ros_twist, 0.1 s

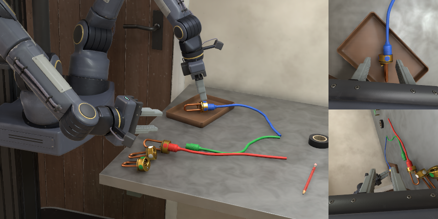R 448 -346 977, 54 81 -25, -21 -16 -96, 31. L 477 115 888, 26 8 -96, 34 -94 1, 54. Camera 780 -1534 1527, -23 89 -39, 96 27 4

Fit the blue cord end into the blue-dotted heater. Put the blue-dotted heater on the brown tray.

right_twist: {linear: {x: 0.000, y: 0.000, z: 0.000}, angular: {x: 0.00, y: 0.00, z: 0.00}}
right_gripper: {position: 0.031}
left_twist: {linear: {x: -0.023, y: -0.007, z: 0.127}, angular: {x: 0.00, y: 0.00, z: 0.00}}
left_gripper: {position: 0.054}
